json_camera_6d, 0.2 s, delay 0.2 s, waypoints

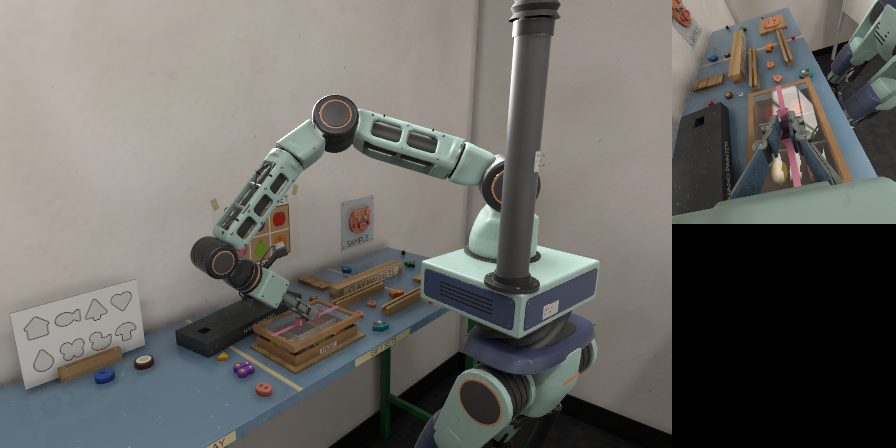R -71 194 1046, 54 48 69, 72 16 -68, 15. Base. Camera 1333, -1 -97 -25
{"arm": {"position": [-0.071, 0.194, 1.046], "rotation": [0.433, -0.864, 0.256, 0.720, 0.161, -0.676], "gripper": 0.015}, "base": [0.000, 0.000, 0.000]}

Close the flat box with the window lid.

{"arm": {"position": [-0.070, 0.208, 1.051], "rotation": [0.434, -0.864, 0.257, 0.721, 0.161, -0.674], "gripper": 0.010}, "base": [0.000, 0.000, 0.000]}
